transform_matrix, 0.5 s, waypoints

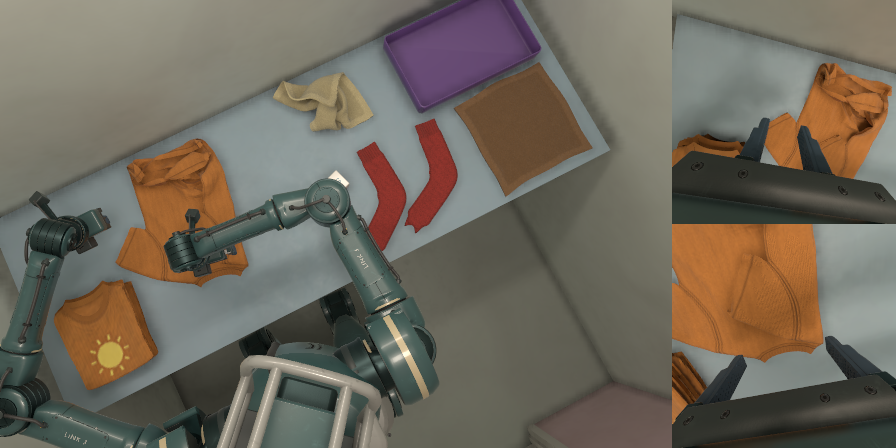R 409 78 891, 2 0 -100, -18 -98 -1, 110. L 573 258 978, 26 1 -96, 1 -100 -1, 40. Base. Camera 207 -154 2061, 12 -6 -99, -45 -89 0
right matrix: 0.984 -0.176 0.019 0.409 -0.176 -0.984 0.005 0.078 0.018 -0.008 -1.000 0.891; gripper: 0.110
left matrix: 0.964 0.007 0.264 0.573 0.005 -1.000 0.007 0.258 0.264 -0.006 -0.964 0.978; gripper: 0.040
base: 0.000 0.000 0.000

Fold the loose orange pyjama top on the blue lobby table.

right matrix: 0.984 -0.175 0.015 0.401 -0.175 -0.984 0.008 0.084 0.014 -0.010 -1.000 0.885
left matrix: 0.966 0.007 0.259 0.570 0.004 -1.000 0.010 0.264 0.259 -0.008 -0.966 0.978
